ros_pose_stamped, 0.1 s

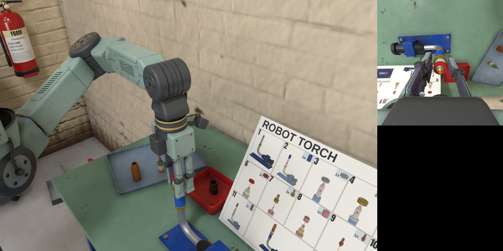R 437 -306 197, 0 0 -100, 38 92 0, 36. Base. Camera -3 -650 673, 71 49 -51, 53 -84 -7
pose: {position: {x: 0.4373, y: -0.3065, z: 0.1969}, orientation: {x: 0.194, y: 0.981, z: -0.001, w: 0.000}}
gripper: {position: 0.0360}
base: {forward: 0.0000, left: 0.0000, turn_left: 0.000}

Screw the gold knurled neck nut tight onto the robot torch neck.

pose: {position: {x: 0.4376, y: -0.3062, z: 0.1966}, orientation: {x: 0.109, y: 0.994, z: -0.001, w: 0.000}}
gripper: {position: 0.0181}
base: {forward: -0.0001, left: 0.0001, turn_left: 0.000}
